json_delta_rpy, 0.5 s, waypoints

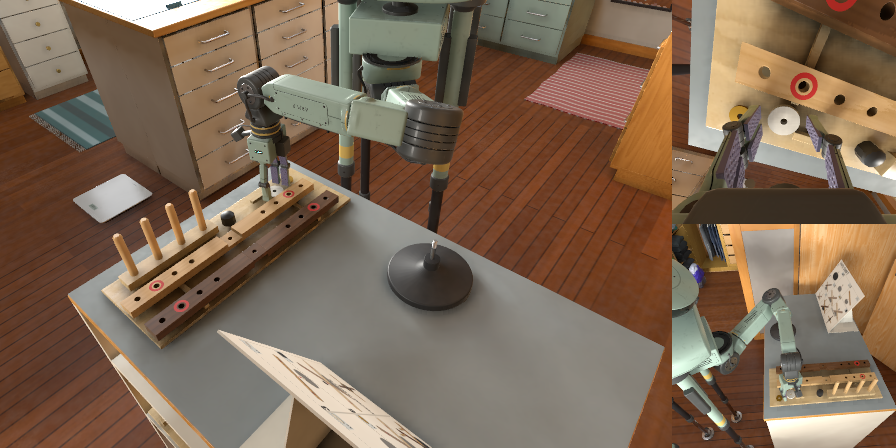R 443 -226 31, 0 0 -100, 100 -9 0, 58. Base. Camera 1224 162 685, -71 -22 -67, -27 96 -2

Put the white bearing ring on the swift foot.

{"arm": {"position": {"x": 0.1, "y": 0.0, "z": 0.1}, "rotation": {"roll": 0.1, "pitch": 0.1, "yaw": 0.0}, "grip": 0.27}, "base": {"forward": 0.0, "left": -0.1, "turn_left": 0.0}}
